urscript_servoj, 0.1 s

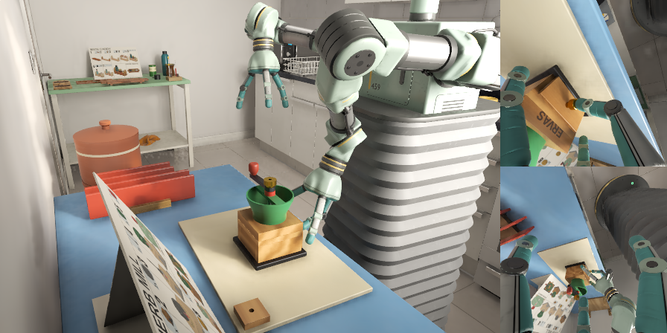R joints 105 59 -89 132 -105 97 89, 370 -204 280, 6 23 -97, -71 69 12, 142, tips 0 -82 147, 71 41 147, -71 41 146. L joints 101 6 -147 133 -164 77 -50, 394 109 43, 42 5 -90, -90 -7 -43, 109, tips 0 -5 139, 79 -46 142, -79 -46 142. Torso joints 441. Base. Camera 794 777 513, -33 -86 -38, -93 36 0
servoj([1.8291, 1.0310, -1.5620, 2.3091, -1.8267, 1.6932, 1.5601]) # right
rq_move(0) # right
set_thumb([0.000, -0.082, 0.147]) # right
set_index([0.071, 0.041, 0.147]) # right
set_middle([-0.071, 0.041, 0.146]) # right
servoj([1.7676, 0.0968, -2.5657, 2.3156, -2.8685, 1.3435, -0.8693]) # left
rq_move(59) # left
set_thumb([0.000, -0.005, 0.139]) # left
set_index([0.079, -0.046, 0.142]) # left
set_middle([-0.079, -0.046, 0.142]) # left
set_torso([0.441])
set_base([0.000, 0.000, 0.0000])

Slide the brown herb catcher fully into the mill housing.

servoj([1.8292, 1.0346, -1.5621, 2.3095, -1.8263, 1.6930, 1.5579]) # right
servoj([1.7674, 0.0956, -2.5642, 2.3137, -2.8646, 1.3431, -0.8717]) # left
rq_move(66) # left
set_thumb([0.000, -0.001, 0.141]) # left
set_index([0.073, -0.042, 0.145]) # left
set_middle([-0.073, -0.042, 0.145]) # left
